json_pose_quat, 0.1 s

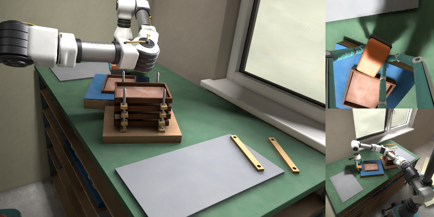R 518 -507 859, -5 5 -100, -23 -97 -4, 35, tips 0 -44 198, 5 13 194, -4 13 194. Base. Camera -738 -484 1290, 88 -17 -44, -15 -99 8
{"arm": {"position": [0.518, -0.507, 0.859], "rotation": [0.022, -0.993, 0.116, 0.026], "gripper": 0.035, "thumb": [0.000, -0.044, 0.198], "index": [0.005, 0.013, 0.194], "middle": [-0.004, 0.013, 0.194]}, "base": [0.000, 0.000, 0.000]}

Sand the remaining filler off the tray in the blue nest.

{"arm": {"position": [0.528, -0.502, 0.860], "rotation": [0.024, -0.999, 0.012, 0.028], "gripper": 0.020, "thumb": [0.000, -0.007, 0.190], "index": [-0.006, -0.003, 0.187], "middle": [0.004, -0.015, 0.185]}}
